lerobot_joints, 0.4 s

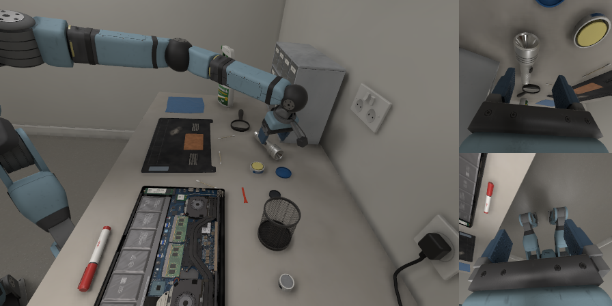R joints 94 15 -83 100 -85 98 -95, 511 16 245, 0 0 -100, 0 -100 0, 94. L joints 76 67 -80 55 75 -100 -37, 559 793 86, -31 14 -94, -41 -91 0, 68. Torso joints 220. Camera 882 202 487, -52 61 -60, 72 69 8
{"right_j1.pos": 93.7, "right_j2.pos": 15.4, "right_j3.pos": -82.7, "right_j4.pos": 100.2, "right_j5.pos": -85.0, "right_j6.pos": 97.5, "right_j7.pos": -94.6, "right_grip.pos": 100, "left_j1.pos": 75.5, "left_j2.pos": 66.8, "left_j3.pos": -80.2, "left_j4.pos": 54.6, "left_j5.pos": 75.5, "left_j6.pos": -99.8, "left_j7.pos": -37.5, "left_grip.pos": 72, "t1.pos": 219.9}

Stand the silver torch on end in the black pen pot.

{"right_j1.pos": 93.7, "right_j2.pos": 15.4, "right_j3.pos": -82.7, "right_j4.pos": 100.2, "right_j5.pos": -85.0, "right_j6.pos": 97.5, "right_j7.pos": -94.6, "right_grip.pos": 100, "left_j1.pos": 76.3, "left_j2.pos": 63.3, "left_j3.pos": -80.0, "left_j4.pos": 46.9, "left_j5.pos": 74.4, "left_j6.pos": -99.6, "left_j7.pos": -39.9, "left_grip.pos": 72, "t1.pos": 219.9}
